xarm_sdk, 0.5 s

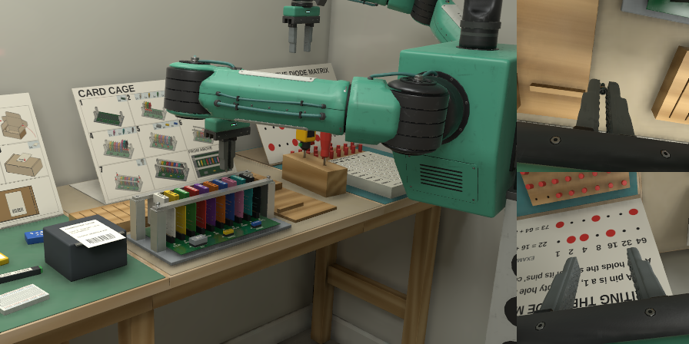R 683 -363 346, 0 0 -100, 21 98 0, 50. L 619 64 94, 1 0 -100, 22 98 0, 8. Base. Camera -333 1298 549, 54 -79 -29, -82 -58 3
right.set_servo_cartesian([683.0, -363.4, 346.2, -179.8, -0.2, 167.8])
right.set_gripper_position(390)
left.set_servo_cartesian([618.7, 64.0, 93.5, -179.9, 0.5, 167.3])
left.set_gripper_position(60)
base.move(0.0, 0.0, 0.0)

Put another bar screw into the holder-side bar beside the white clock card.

right.set_servo_cartesian([683.3, -362.6, 347.0, -179.7, -0.2, 167.8])
left.set_servo_cartesian([609.2, 185.5, 112.9, -180.0, 0.3, 167.3])
left.set_gripper_position(0)
base.move(-0.1, 0.0, 0.0)
